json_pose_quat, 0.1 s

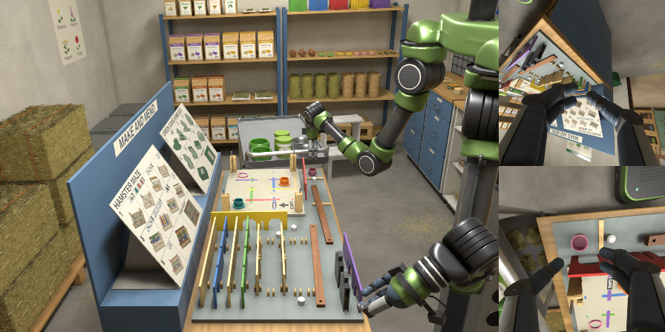R 362 -647 977, 0 3 -100, 3 100 3, 52, tips 0 -35 146, 12 34 146, -12 34 146. L 405 466 1119, 46 -50 -73, 67 74 -8, 13, tips 0 15 146, 12 -14 146, -12 -15 147. Base. Camera 617 1109 1710, 2 -91 -40, -100 0 -4
{"right": {"position": [0.362, -0.647, 0.977], "rotation": [0.001, -0.014, -1.000, -0.015], "gripper": 0.052, "thumb": [0.000, -0.035, 0.146], "index": [0.012, 0.034, 0.146], "middle": [-0.012, 0.034, 0.146]}, "left": {"position": [0.405, 0.466, 1.119], "rotation": [0.327, 0.324, 0.872, -0.165], "gripper": 0.013, "thumb": [0.000, 0.015, 0.146], "index": [0.012, -0.014, 0.146], "middle": [-0.012, -0.015, 0.147]}, "base": [0.000, 0.000, 0.000]}

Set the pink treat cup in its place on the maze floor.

{"right": {"position": [0.357, -0.651, 0.945], "rotation": [0.000, -0.020, -1.000, -0.014], "index": [0.012, 0.033, 0.146], "middle": [-0.012, 0.033, 0.146]}, "left": {"rotation": [0.327, 0.323, 0.872, -0.166], "thumb": [0.000, 0.015, 0.145], "index": [0.012, -0.015, 0.147]}}
